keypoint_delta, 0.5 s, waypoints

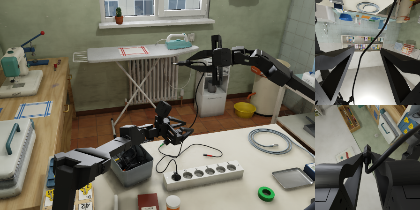R 102 284 791, -92 21 34, 4 90 -43, 13. L 117 545 819, 87 14 47, -48 1 88, 50. Camera 789, 0 48 87, 100 -1 0

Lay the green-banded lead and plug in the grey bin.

R500499500501510496500492504 L533507517520500464480501536
